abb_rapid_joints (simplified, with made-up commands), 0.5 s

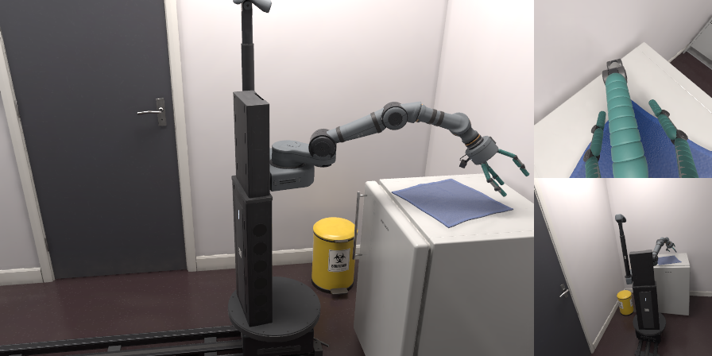R joints 49 -23 57 47 -26 37 -18, 779 -456 955, 57 -43 -70, -23 -90 36, 112. Torso joints 683. Base. Camera -541 -1755 1678, 26 88 -39, 96 -28 -1
MoveAbsJ [48.6,-23.4,57.1,47.4,-25.7,37.0,-17.8], v10, fine, tool0;
g_MoveTo 112.0;
Set_torso [683.2];
Set_base [0.0,0.0,0.0];

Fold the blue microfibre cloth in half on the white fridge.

MoveAbsJ [45.8,-19.5,62.1,40.8,-24.3,37.6,-20.2], v60, fine, tool0;
